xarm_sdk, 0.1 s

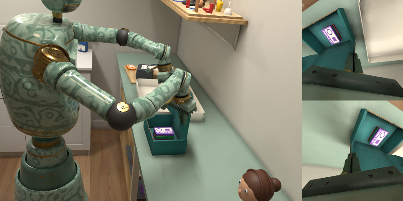R 584 -235 181, 26 17 -95, -54 84 0, 2. L 586 21 182, 25 -18 -95, 56 83 -1, 2. Base. Camera 204 -1236 784, 20 87 -44, 98 -18 10
right.set_servo_cartesian([583.8, -234.6, 180.7, 179.7, 18.2, -147.3])
right.set_gripper_position(17)
left.set_servo_cartesian([585.7, 20.8, 182.3, -179.6, 18.0, 146.0])
left.set_gripper_position(17)
base.move(0.0, 0.0, 0.0)

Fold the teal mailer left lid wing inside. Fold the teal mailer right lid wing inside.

right.set_servo_cartesian([580.3, -229.0, 180.0, 179.3, 17.8, -156.9])
right.set_gripper_position(0)
left.set_servo_cartesian([582.6, 14.8, 182.7, -179.6, 18.0, 155.5])
left.set_gripper_position(0)
base.move(0.0, -0.1, 0.0)
